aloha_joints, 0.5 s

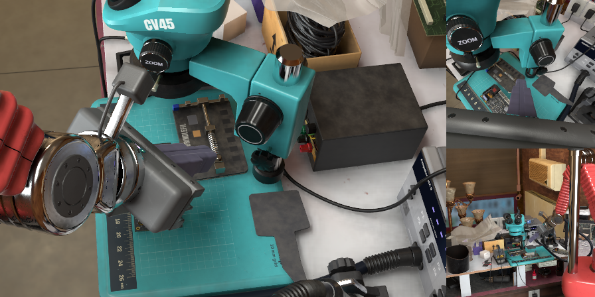R joints -49 28 127 -53 -27 30, 341 514 106, 14 70 -70, 97 -23 -3, 0. Camera 540 149 733, -24 51 -82, 87 49 5
[-0.849, 0.497, 2.215, -0.920, -0.468, 0.528, 0.00]

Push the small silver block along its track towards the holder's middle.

[-0.834, 0.572, 2.166, -1.020, -0.572, 0.473, 0.00]
